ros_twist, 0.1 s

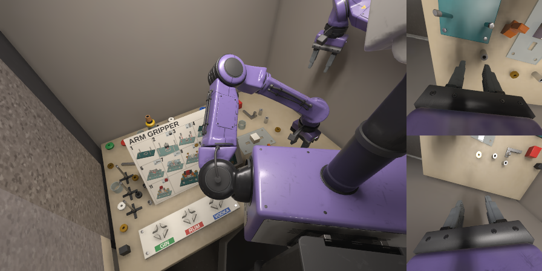R 590 -120 321, 0 0 -100, 51 86 0, 49. L 362 -71 88, 3 -6 -100, 83 55 -1, 40. Base. Camera -155 229 747, 63 13 -77, 13 -99 -7

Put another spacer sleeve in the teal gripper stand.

right_twist: {linear: {x: 0.000, y: 0.000, z: 0.000}, angular: {x: 0.00, y: 0.00, z: 0.00}}
right_gripper: {position: 0.049}
left_twist: {linear: {x: 0.020, y: 0.041, z: -0.047}, angular: {x: 0.07, y: 0.07, z: -0.02}}
left_gripper: {position: 0.040}
cmd_vel: {linear: {x: 0.000, y: 0.000}, angular: {z: 0.00}}
